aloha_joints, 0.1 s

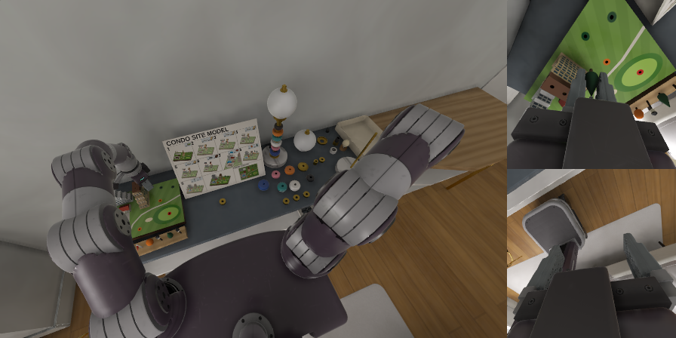R joints 69 8 54 118 -16 -1 -39, 139 -389 139, 1 -1 -100, -26 -97 1, 94. L joints 10 56 22 59 0 43 -69, 556 275 123, -1 0 -100, -86 -51 0, 20. Torso joints 771. Base. Camera 9 -25 874, 52 -19 -83, -34 -94 0
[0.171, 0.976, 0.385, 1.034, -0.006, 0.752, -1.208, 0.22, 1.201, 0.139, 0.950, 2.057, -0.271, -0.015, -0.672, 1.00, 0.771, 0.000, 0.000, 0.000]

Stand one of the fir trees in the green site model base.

[0.126, 1.140, 0.311, 0.879, -0.001, 0.807, -1.173, 0.00, 1.204, 0.140, 0.949, 2.059, -0.273, -0.016, -0.673, 1.00, 0.771, 0.000, 0.000, 0.000]
